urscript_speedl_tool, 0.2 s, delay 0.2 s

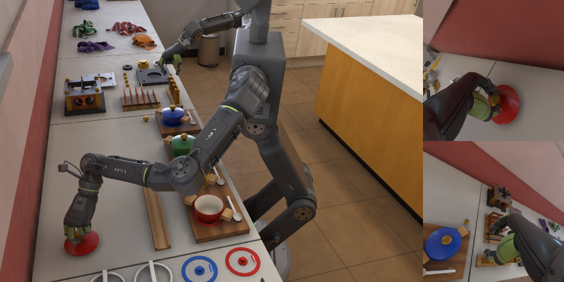R -154 708 1590, 1 100 -1, -100 1 10, 42, tips 15 18 124, 23 75 125, 6 76 125, -10 40 66, -22 39 60. L -362 891 784, 0 100 0, 30 0 95, 20, tips 15 -28 124, 24 -63 125, 6 -64 125, -10 -41 60, -21 -40 55. Base. Camera 936, 2 56 83, 100 -4 0

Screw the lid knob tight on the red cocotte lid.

speedl(in_tool([0.000, 0.000, 0.000, 0.00, 0.00, 0.00]), a=5) # right
rq_move(143) # right
set_thumb([0.000, 0.000, 0.000]) # right
set_index([0.000, 0.000, 0.000]) # right
set_middle([0.000, 0.000, 0.000]) # right
set_ring([0.000, 0.000, 0.000]) # right
set_little([0.000, 0.000, 0.000]) # right
speedl(in_tool([-0.001, 0.002, 0.003, 0.00, -0.02, 1.73]), a=5) # left
rq_move(243) # left
set_thumb([0.000, 0.000, 0.000]) # left
set_index([0.000, 0.000, 0.000]) # left
set_middle([0.000, 0.000, 0.000]) # left
set_ring([0.000, 0.000, 0.000]) # left
set_little([-0.001, -0.003, -0.007]) # left
set_base([0.000, 0.000, 0.00])
